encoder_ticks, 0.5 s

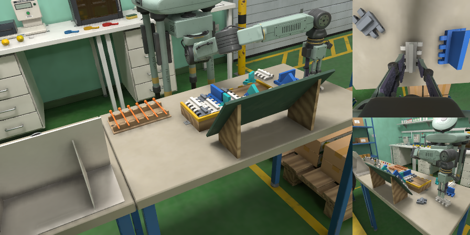R joints 9 113 -87 84 -68 95 -9, 672 320 907, -1 -1 -100, -100 8 0, 32. Torso joints 551. Base. Camera 1553 -635 1462, -81 29 -51, 39 91 -10
2153,3329,1058,3007,1279,3134,1951,32,551,0,0,2048

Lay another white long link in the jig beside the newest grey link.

2151,3320,1051,3015,1270,3115,1968,32,551,0,0,2048
